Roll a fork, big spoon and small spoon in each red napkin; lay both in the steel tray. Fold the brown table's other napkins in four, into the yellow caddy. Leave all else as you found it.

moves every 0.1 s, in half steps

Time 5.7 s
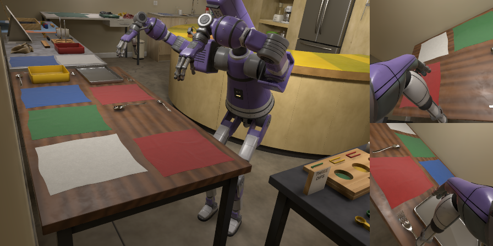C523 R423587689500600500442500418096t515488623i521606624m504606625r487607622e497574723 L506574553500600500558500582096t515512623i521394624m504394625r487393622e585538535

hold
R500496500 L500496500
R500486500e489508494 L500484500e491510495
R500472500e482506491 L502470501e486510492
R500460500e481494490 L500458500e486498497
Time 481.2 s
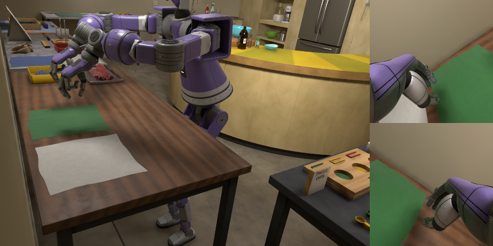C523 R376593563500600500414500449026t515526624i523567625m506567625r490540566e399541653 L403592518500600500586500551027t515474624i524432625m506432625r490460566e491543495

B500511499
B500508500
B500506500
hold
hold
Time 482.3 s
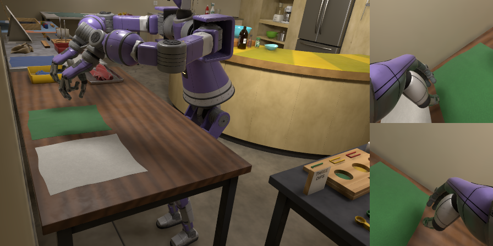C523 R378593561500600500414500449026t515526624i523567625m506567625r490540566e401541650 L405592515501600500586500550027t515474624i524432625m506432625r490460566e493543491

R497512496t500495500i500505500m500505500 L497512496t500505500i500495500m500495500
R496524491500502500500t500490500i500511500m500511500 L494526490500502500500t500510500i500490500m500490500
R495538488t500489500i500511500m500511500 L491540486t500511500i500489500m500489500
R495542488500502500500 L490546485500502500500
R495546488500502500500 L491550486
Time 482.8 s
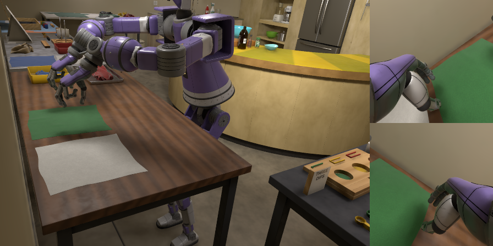C523 R377600559500600500413501450048t515516624i523579625m506579625r490540566e401545647 L403599513501600500587499549048t515485624i524421625m506421625r490460566e493547492

R494550490499502502500 L492552489499502502500
R497550494499504502500 L493550492
R498550495e502520488 L495550493502502501500e500518504
R497552496 L497554494e500518504
R499550497500500500500 L498550495
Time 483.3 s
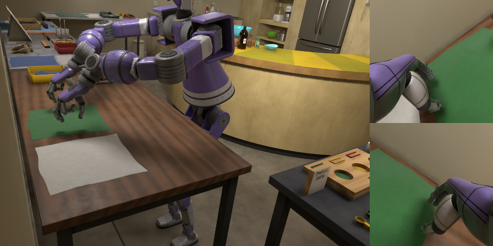C523 R376614557500600500412500452050t515514624i523579625m506579625r490540566e402551643 L401613510500600501588499548050t515486624i524421625m506420625r490460566e492553493

R501538498 L499540497
R500524500 L498524499499500502500
R499512502 L499512502
hold
hold
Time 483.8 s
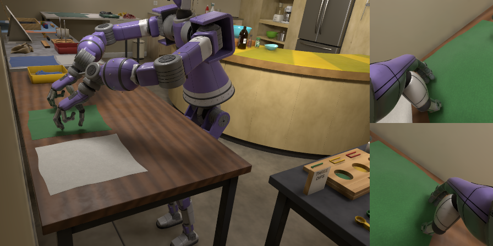C523 R376620557500600500412500452050t515514624i523579625m506579625r490540566e403554642 L401620510500600500588500548050t515486624i524421625m506420625r490460566e492556494

hold
R498504499 L500504500
R498508499 L500508500
R499510497 L498510499
R498508499 L498508499
R500504500 L500506500
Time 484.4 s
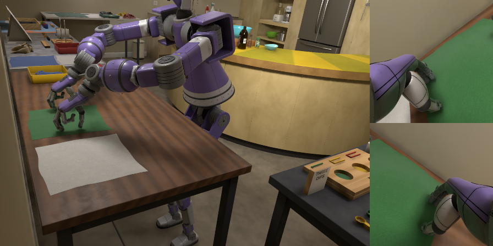C523 R375622556500600500412500452050t515514624i523579625m506579625r490540566e403555642 L401621510500600500588500548050t515486624i524421625m506420625r490460566e492557495

hold
R500500500
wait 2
R500504500 L501502498
R500506500 L501506498
R500508500 L500508500
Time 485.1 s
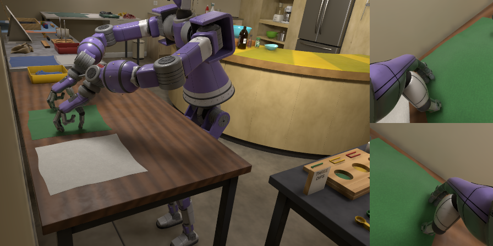C523 R375622556500600500412500452050t515514624i523579625m506579625r490540566e403556642 L401622510500600500588500548050t515486624i524421625m506420625r490460566e492558495

R500508500 L499508502
R502510501 L500510500
L500510500
hold
R500510500m501500501 Lt501500500
hold
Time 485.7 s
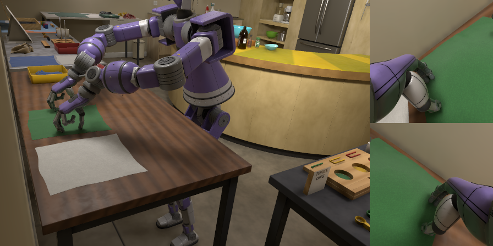C523 R375622556500600500412500452050t515514624i523579625m507579625r490540566e403556642 L401623510499600500588501548050t514486624i524421625m506421625r490460566e492558495

Rt500500501
Rm500501501 Lt501499501
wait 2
Rt500505500i500496500m500495500 Lt501495500i500505500m500505500
R502508501
Ri500496501m500495500 Li500505500m500505500
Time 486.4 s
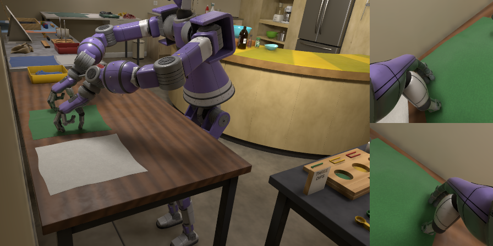C523 R376622556500600500412500452046t514515625i523576625m506576625r490540566e403556642 L401623510500600500588500548046t514485625i524424625m506424625r490460566e492558495

Rt501505500i500496501m500495500 Lt501495500i500505500m500505500
Rt501505500i500496500m500495500 L501508498i500505500m500505500
Rt501506500i500494500m500495500 Lt501494500i500505500m500505500
R499510502t500506500i500493500m500495500 Li500505500m500505500
Rt500506500m500495500 Lt501494500i500505500m500505500
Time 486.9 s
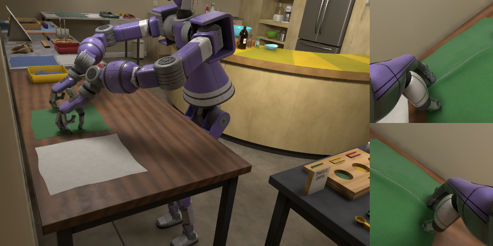C523 R376622556500600500412500452034t515519625i523570626m506568625r490540566e403556642 L401623510500600500588500548038t514483625i524430625m506431625r490460566e492558495

Rt500507500i500494500m500495500 Lt501493500i500505500m500505500
Rt500507499i500493499m500495500 L498510499i500505500m500505500
Rt501508499i500493499m500495500 Lt501492499i500506500m500505500
R497508501t501508500i500494500m500495500 Lt501491499i500506500m500505500
Rt501506500i500496500m500495500 L499508497i500506500m500505500
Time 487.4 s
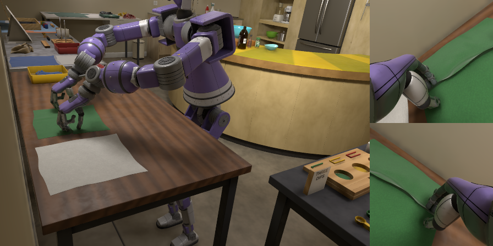C523 R375622556500600500412500452019t515526625i523560625m506560625r490540566e403556642 L401623510500600500588500548023t515477624i524438626m506439625r490460566e492558495

Rt500506500i500495500m500495500 Lt500494500i500506500m500505500
R500510500t500508499i500495500m500495500 L501510498t500496500i500506500m500505500
Ri500495500m500495500 Lt500496500i500506500m500505500
Rt501507500i500495500m500494500 Lt500495500i500506500m500505500
R499508502t501506500i500494500m500494500 Lt500494500i499506499m500505500
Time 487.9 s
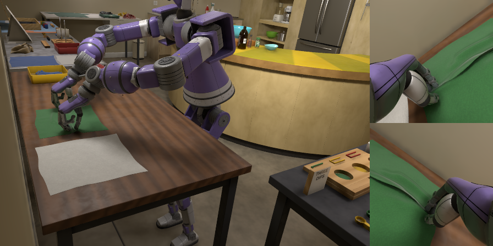C523 R375622556500600500412500452005t514533625i524553626m506553626r490540566e403556642 L400623510499600500588501548008t515470624i524447626m506447625r490460566e492558495

Rt501502499i500494499m500494499 Lt500494500i499506498m500505500
Rt501505498i500498499m500497498 Lt500494500m500505500
R502512501t501511497i499496498m499495497r500500499 Lt500493500i500503499
R502510501t501515496i498495498m499494497r500500497 Lt500492499
Rt501516496i498494498m499493497 Lt501493498i499501500m500503499
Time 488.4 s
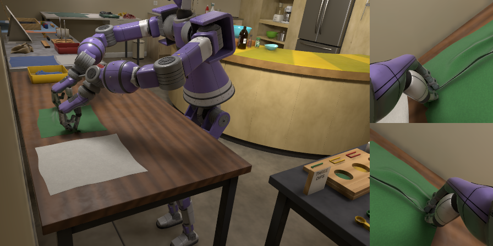C523 R375622556499600500412499452001t515534625i524550625m507551626r490540566e403556642 L401622510499600500588500548001t515467626i524451625m506452626r490460566e492558495

Rr500500497 Lt501488496i498504498m499505497r500500498
Rr500500497 L501510498t501484495i497507498m499507496r500500497
Rr500500497 Lr500500497
Rr500500497 Lr500500497
Rr500501497 L503510499r500500497
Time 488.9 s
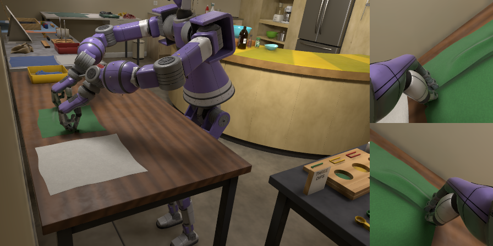C523 R375622556499600500412499452000t515537624i524550626m507551626r490540560e403556642 L401623510499600500588500548000t515466625i523451625m506452626r490460563e492558495

Lr500500497
Rr500501498 Lr500500497
Rr500501498 Lr500499497
hold
Rr499501499 Lr500499498
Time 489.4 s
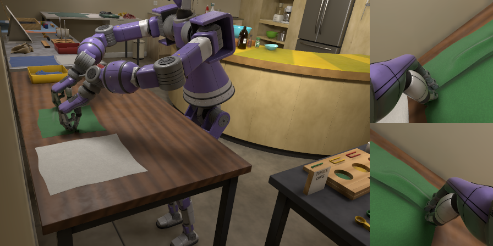C523 R375622556499600499412499452000t515537624i524550626m507551626r490542556e403556642 L401623510499600500588501548000t515466625i523451625m507452626r490459557e492558495

L501512498r500499498
hold
Lr500499499
L503510499r500499500
hold
hold
hold
hold
L501512498
hold
hold
L503510499
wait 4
L501512498
hold
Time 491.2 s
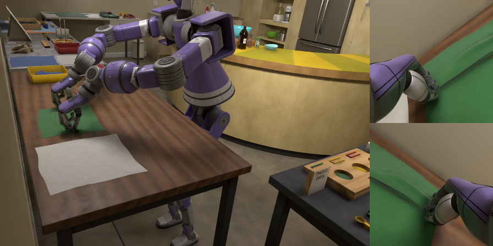C523 R375622556499600499412499452000t515537624i524550626m507551626r489543556e403556642 L401623510499600500588501548000t515466625i523451625m507452626r490457556e492558495

hold
R499508502 L503508499499500497500
R499506502 L502502501
R499502502 L500498500
R501496503 L500494500
R502490501501500498500 L501486498
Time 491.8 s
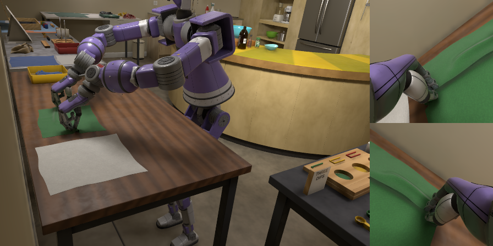C523 R375622556500600500412500452000t515537624i524550626m507551626r489543556e403556642 L401622510500600500588500548000t515466625i523451625m507452626r490457556e492558495

R500484500 L500482500
R500480500 L500480500
R500478500 L500480500501500498500
R500478500 L500478500
R500480500 L500480500
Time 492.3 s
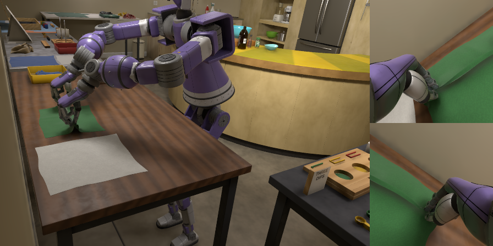C523 R375616556500600500412500452000t515537624i524550625m507551626r489543556e402553643 L401616510501600500588499548000t515466625i523451625m507452626r490457556e492555494

R500482500 L500482500
R500488500 L500488500
R500496500 L500496500
L500500500
R500500500
hold
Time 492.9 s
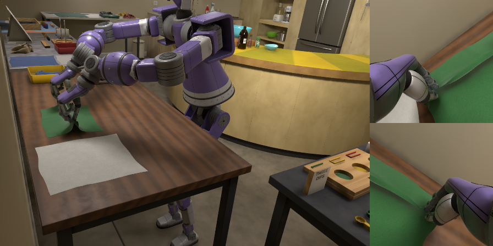C523 R375613556500600500412500452000t515537624i524550625m507551626r489543556e402552643 L401613510501600500588499548000t515466625i523451625m507452626r490457556e492554494

R500498500 L500498500
R500490500 L500490500
R500478500 L500478500
R498468499 L498468499
R498462499e496476498 L498460499499500502500e500476496
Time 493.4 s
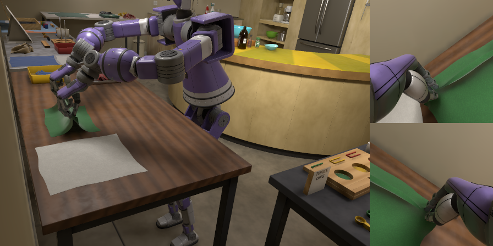C523 R375608556500600500412501452000t515537624i524550625m507551626r489543556e402550643 L400608510501600500588499548000t515466625i523451625m507452626r490457556e492552493

R497458496e496472498 L498456499
R497458496 L496458498
R496458498501500503500 L497460496500500500500
R496456498 L495456497499500502500
R496456498498500504500 L495458497498500504500
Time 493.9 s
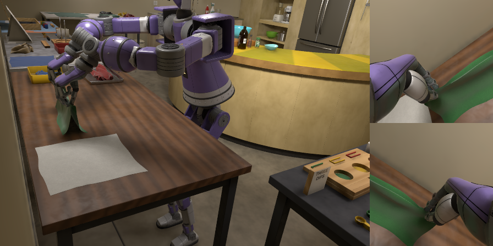C523 R374596555499600500412499452000t515537624i524550625m507551626r489543556e401544643 L399596509499600499588501548000t515466625i523451625m507452626r490457556e492546492

R495460497 L495458497498500504500
R495468497498502504500 L496468498498500504500
R497478496 L496480498
R498490499 L498490499
R498498499
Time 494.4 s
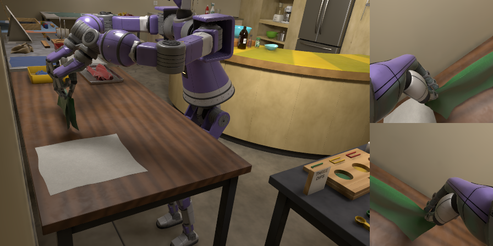C523 R373590555497600499412497453000t515537624i524550625m507551626r489543556e401541643 L399590509497600498588504548000t515466625i523451625m507452626r490457556e492544492

hold
hold
hold
hold
hold
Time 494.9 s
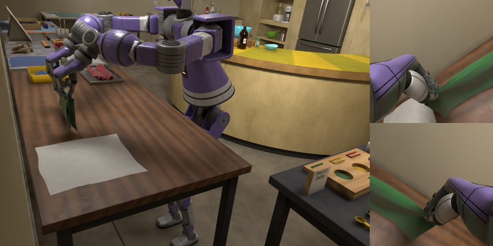C523 R373590555497600499412497453000t515537624i524550625m507551626r489543556e401541643 L399590509497600498588504548000t515466625i523451625m507452626r490457556e492544492

hold
hold
hold
hold
hold
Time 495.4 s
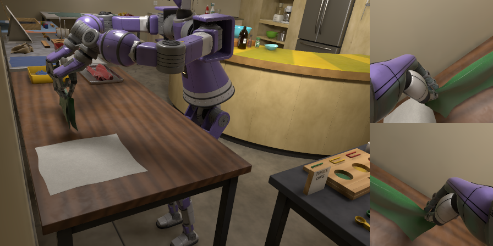C523 R373590555497600499412497453000t515537624i524550625m507551626r489543556e401541643 L399590509497600498588504548000t515466625i523451625m507452626r490457556e492544492

hold
hold
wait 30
R498500499497498505500 L498502499497500505500
R496502498495498509500 L496502498495500509500
R496506500493500512500 L497506496493500512500
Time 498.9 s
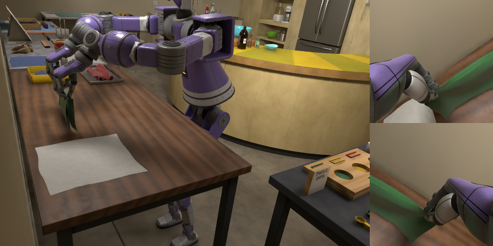C523 R373590554494600497413493452000t515537624i524550625m507551626r489543556e401542644 L398590508494600496588507548000t515466625i523451625m507452626r490457556e493544492

R498508499491500516500 L497508496491500516500
R500512500491500516500e501508512 L501512498491500516500e515510492
R504512502492500514500 L504512502491500516500
R511514506493500512500 L511512506493500512500
R517516511494500508500 L518516509496500507500
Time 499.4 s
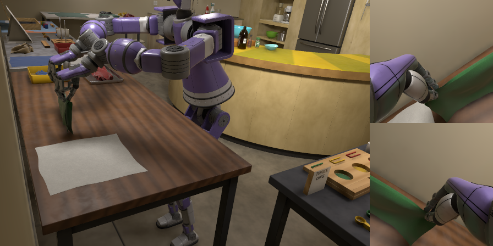C523 R373593554480598490415478453000t515537624i524550625m507551626r489543556e401545647 L398593508480597489586523547000t515466625i523451625m507452626r490457556e497548490

R524520515497500505500 L525522513497500505500
R530522516497500505500 L529522518497500505500
R528522515 L530522516497500505500
R525522516498500504500 L526522514
R525522513 L525522513499500502500
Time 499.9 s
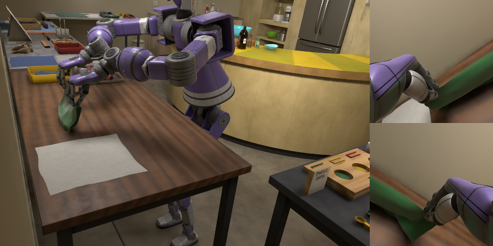C523 R380598559476596487416473454000t515537624i524550625m507551626r489543556e402549651 L405598512476596486584528546000t515466625i523451625m507452626r490457556e502552489

R525522513499500502500e503512506 L523522512499500502500
R523522512499502502500e502508505 L523522512499500502500
R521522511499500502500 L521522511499500502500
R521522511499500502500 L521524511499500502500e513508498
R523522512499500502500 L521522511499500502500
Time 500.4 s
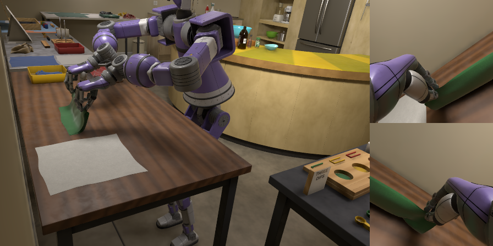C523 R386604562474596486416470454000t515537624i524550625m507551626r489543556e403553653 L411604515474595485584530546000t515466625i523451625m507452626r490457556e505556488

R523522512499500502500 L523522512499500502500
R521522511499500502500 L523524512499500502500
R521522511499500502500 L521522511
R521524511499500502500 L521522511499500502500
R521524511498500504500 L521522511498500504500
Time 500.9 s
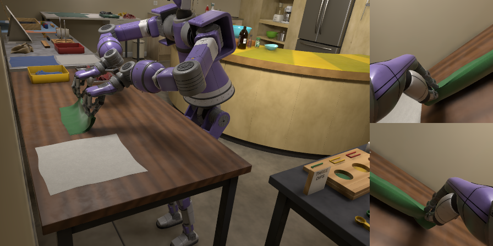C523 R392610565472595485417468455000t515537624i524550625m507551626r489543556e404557655 L417610519472595485583532545000t515466625i523451625m507452626r490457556e509560489

R521522511 L521524511
R523522512 L521524511499500502500
R521522511499500502500e504510502 L521520511
R521522511 L523520512499500502500
R523520512499500502500 L523520512
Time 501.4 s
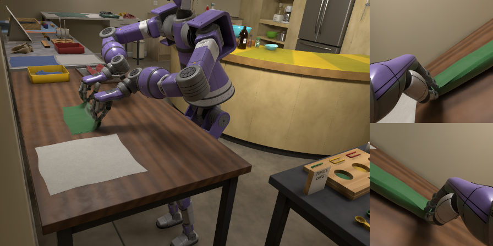C523 R398616568470594484417466455000t515537624i524550625m507551626r489543556e405561656 L423616522470594483582534545000t515466625i523451625m507452626r490457556e512564489

R525518513499500502500 L523520512499500502500e508508502
R522518514 L523518512e508508502
R518514509501500503500 L518514509499500502500e506508501
R512510507 L512510507
L505504503
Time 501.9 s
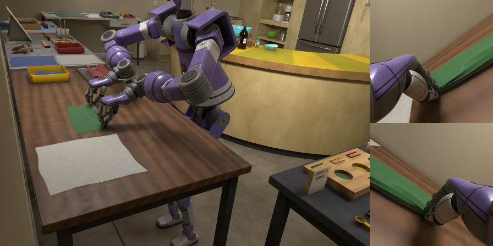C523 R403620571468593484418464455000t515537624i524550625m507551626r489543556e407565657 L428620525468593483582536545000t515466625i523451625m507452626r490457556e514566490

hold
R500500500
hold
Li499506498
Rt500506497i499500499m500500498r501499502 Lt501491497i500500499m500500498r500501502
R502498501t500495500i501513502m500511500r501498506 L502498501t500502499i501488501m500487500r500502506
R504498502t500487500i501518500m500517500r501498508 L504498502t500510499i501482500m500481500r500503507
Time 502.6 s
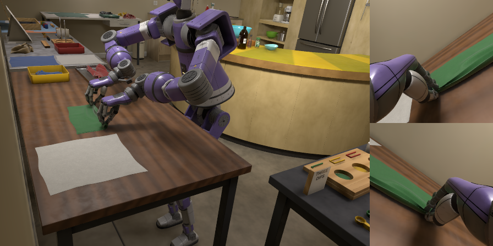C523 R403620571469594484418465455000t516538623i524553626m507553625r490541558e407565657 L428620525469593483582536545001t515465624i524449626m507448625r490459559e514566490

R504498502t499485501i500517500m500516500r500498507 L504498502t500513500i501481500m499484500r500502507
R505498503m500510500r500500505 L505498503i500487500m499488500r500500505
R507498504t500496500 L509498505t500504500i499494500m500495500
R510498507 L510500507
R511500508 L511500508
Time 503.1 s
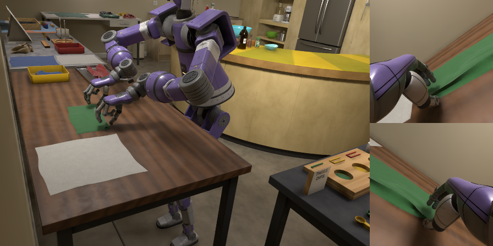C523 R405619572469594484418465455031t515524624i524570626m507570625r490541566e407566657 L430620526468593483582536545032t515477624i524430626m506430625r490460566e515567490

R514500508 L513500509
R516500509 L516500509
R517500511e501500503 L516500509
R517500511e501498503 L518498509
R516496509e501500503 L517496511
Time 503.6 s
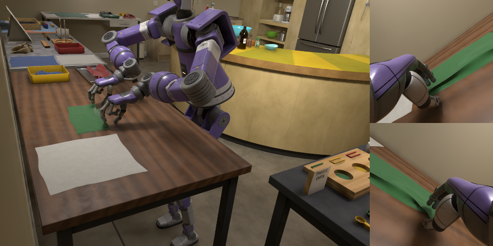C523 R409619575468593484418464455032t515523624i524570626m507570625r490541566e408566658 L434619529468593483582536545033t515477624i523429626m506430625r490460566e517567490

R516492509e501502503 L515492510
R514484508e499498502 L512486507
R511476506e496492503 L511478506
R505470503e495488502 L507470504
R504468502e494488499 L504466502
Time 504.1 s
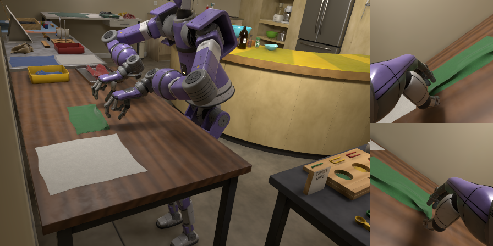C523 R412614577468593484418464455032t515523624i524570626m507570625r490541566e407565659 L438615530468593483582536545033t515477624i523429626m506430625r490460566e518566489

R500468500500500500500e494486499 L500468500
R498472499e496486500 L498472499
R498484499 L498482499
hold
R500500500
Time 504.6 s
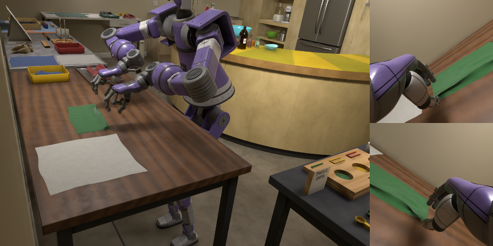C523 R412609577469593484418464455032t515523624i524570626m507570625r490541566e406562659 L438609530469593483582536545033t515477624i523429626m506430625r490460566e517564488

hold
R498498499500498500500t500498500i500502500m500503500 L500500500500502500500t500502500i500498500m500497500
R493496496501492498500t500492500i500508500m500508500 L498496499501508498500t500507500i500492500m500492500
R484492491502484496500 L496492498500514496500t500507500m500492500
R478488486505474496500 L495488497501522494500
R473486483506468494500 L494486499501526494500
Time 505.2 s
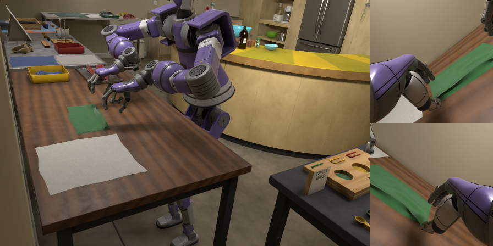C523 R409607575472594482423467445046t515516624i524578626m507578626r490541566e406558663 L437608530470594486587533536047t515484624i524422626m507422625r490460566e520560487

R473486483506466494500 L494484499502528492500
R473486483506466494500 L493486501502528492500
R474488481506466494500e498458521 L491488500502528492500
R475490480506466494500e498460512 L491490500502528492500e511466492
R476490481506466494500e498464508 L490490501502530492500
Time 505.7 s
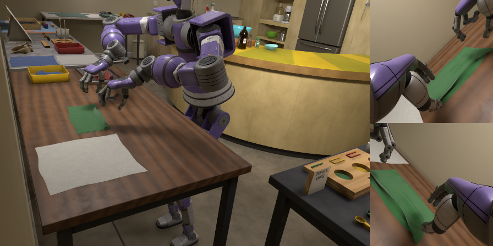C523 R403604570484597481443475422047t515516624i524578626m507578626r490541566e405547670 L435604531475597495596526512048t515484624i523421626m507421625r490460566e525551484

R478492481506468494500e497468501 L489492503502528492500
R478498481506468494500e495468493 L489498503502528492500
R479498480505468496500 L487498502501530494500
R482500479505468498500 L487500502499532493500
R483500477507468499500 L486500506498532492500
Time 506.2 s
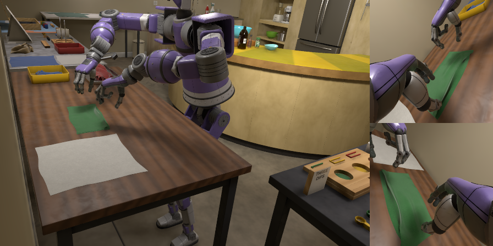C523 R397603564493598483468482407047t515516624i524578626m507578626r490541566e404538667 L432603532481598502597519485048t515484624i523421626m507421625r490460566e525545483

R485500474507468499500 L485502508497534494500
R485502474507470499500 L484504509497534494500
R484504471507470499500 L483504511497534494500
R485502469507470499500e493494453 L480504512497534494500
R490504467507468499500e492526460 L479504514497534494500
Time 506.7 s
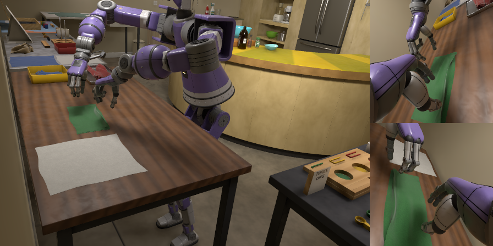C523 R393604557498599488496488401047t515516624i524578626m507578626r490541566e402529654 L428604535488599504588512454048t515484624i524421626m507421625r490460566e515539484

R495508468507466499500 L477506517497532494500e450478509
R497506467507468499500 L477506517497532494500
R501508464507468499500 L479506518495534493500
R503510465506468501500 L480510521498534492500
R507512465506468501500 L476512523497534494500
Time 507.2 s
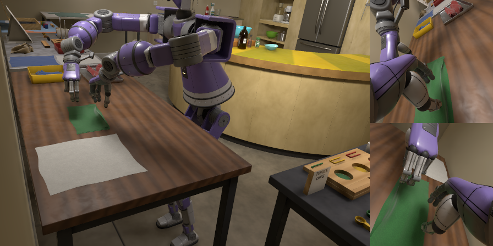C523 R393606548501600495526495404047t515516624i524578626m507578626r490541566e401539642 L422606539496600503571505429048t515484624i523421626m507421625r490460566e502537487

R514520457506470501500 L472520530496532495500
R519530451506474501500 L471528537496530495500
R520542459505478503500e515526433 L477542531497526496500
R513546471503482504500e516526449 L484548521496520498500
R508542486e510524469 L492542511
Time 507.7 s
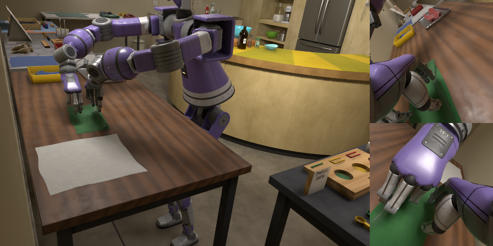C523 R397615538500600500548500412047t515516624i524578626m507578626r490541566e404547625 L416615547500600500550500413048t515484624i524421626m507421625r490460566e488545494

R504532497 L498530504
R500516500500500500500 L500516500
hold
hold
hold
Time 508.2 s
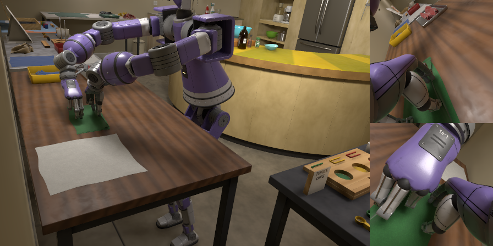C523 R397619537500600500549500413047t515516624i524578626m507578626r490541566e405549623 L415619547500600500549500413048t515484624i524421626m507421625r490460566e487547495

R499506502 L498506499
R497510501 L496510498
R498512499 L496512498
R498508499 L496510498
R500506500
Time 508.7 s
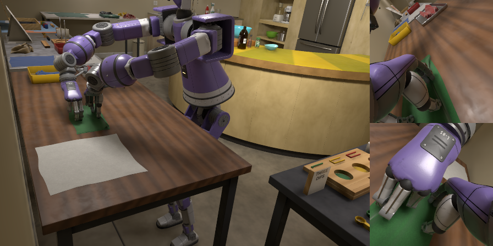C523 R397621537500600500549500413047t515516624i524578626m507578626r490541566e405551623 L415622547500600500549500413048t515484624i524421626m507421625r490460566e487549495

hold
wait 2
R500502500 L500502500
R500504500 L500506500
R500506500 L500508500
R500508500 L500508500
